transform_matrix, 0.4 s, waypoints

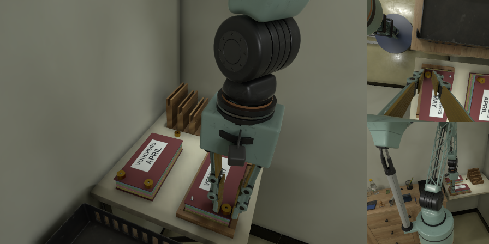R 463 -279 74, 0 0 -100, 100 -1 0, 28. Camera 423 61 510, 33 -76 -57, -92 -40 1
matrix: 0.013 1.000 0.000 0.463 1.000 -0.013 -0.003 -0.279 -0.003 0.000 -1.000 0.074; gripper: 0.028

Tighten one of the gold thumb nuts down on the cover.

matrix: -0.071 0.997 0.000 0.463 0.997 0.071 -0.002 -0.279 -0.002 0.000 -1.000 0.074; gripper: 0.012
